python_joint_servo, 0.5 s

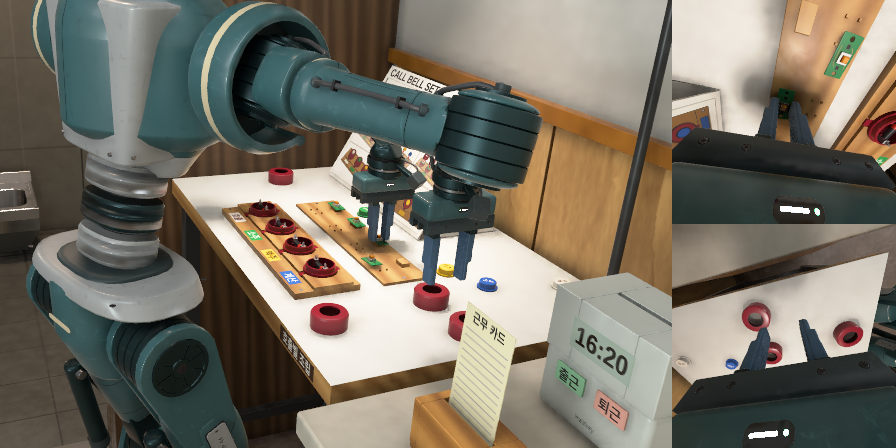R joints 61 94 -77 135 -100 77 -27, 280 -355 117, 0 0 -100, -94 34 0, 42. L joints 77 -2 -100 65 82 -76 -41, 474 -62 30, 0 0 -100, -94 34 0, 17. Torso joints 465. Base. Camera -546 -920 575, 67 64 -37, 71 -70 7
right.servo_j([1.070, 1.636, -1.353, 2.358, -1.751, 1.347, -0.478])
right.gripper.move(0.042)
left.servo_j([1.339, -0.027, -1.750, 1.133, 1.429, -1.319, -0.720])
left.gripper.move(0.017)
torso.move(0.465)
base.move(0.000, 0.000, 0.000)

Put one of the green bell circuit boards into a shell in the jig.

left.servo_j([1.346, -0.023, -1.745, 1.144, 1.430, -1.326, -0.715])
left.gripper.move(0.006)
